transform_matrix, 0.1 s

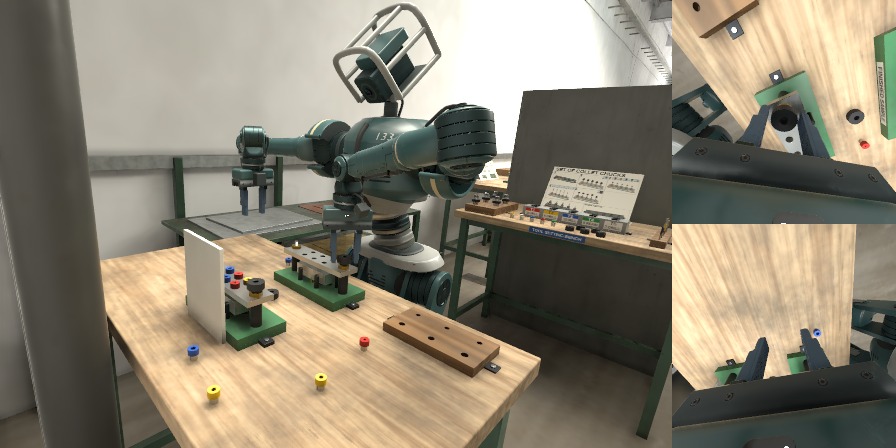R 301 -262 166, 0 1 -100, -100 0 0, 46. L 269 89 115, 0 0 -100, 79 -61 0, 41. Base. Camera 854 651 402, -68 -69 -25, -72 69 5
right matrix: 0.000 -1.000 0.002 0.301 -1.000 0.000 0.008 -0.262 -0.008 -0.002 -1.000 0.166; gripper: 0.046
left matrix: 0.615 0.789 -0.004 0.269 0.789 -0.615 0.000 0.089 -0.003 -0.003 -1.000 0.115; gripper: 0.041
base: 0.000 0.000 0.000

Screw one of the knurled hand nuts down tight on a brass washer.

left matrix: 0.164 0.986 -0.003 0.269 0.986 -0.164 -0.002 0.088 -0.003 -0.003 -1.000 0.115
